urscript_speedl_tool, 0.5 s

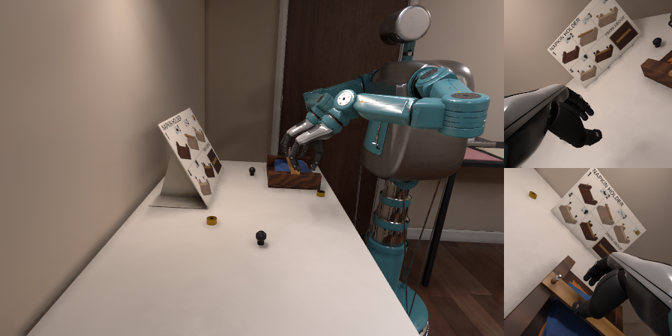R 181 314 1205, 0 100 4, -100 -1 3, 44, tips 15 17 124, 21 77 125, 4 76 125. L 179 283 940, 0 100 0, 100 0 -2, 30, tips 15 -24 124, 21 -69 126, 4 -70 125. Base. Camera 436, 1 30 95, 100 -4 0

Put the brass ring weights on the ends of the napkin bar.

speedl(in_tool([-0.001, 0.000, -0.017, 0.01, 0.00, 0.00]), a=5) # right
rq_move(138) # right
set_thumb([0.000, 0.000, 0.000]) # right
set_index([0.000, 0.000, 0.000]) # right
set_middle([0.000, 0.000, 0.000]) # right
speedl(in_tool([0.000, 0.000, 0.000, 0.00, 0.00, 0.00]), a=5) # left
rq_move(148) # left
set_thumb([0.000, 0.018, 0.002]) # left
set_index([0.002, -0.022, 0.004]) # left
set_middle([0.000, -0.012, 0.002]) # left
set_base([0.000, 0.000, 0.000])
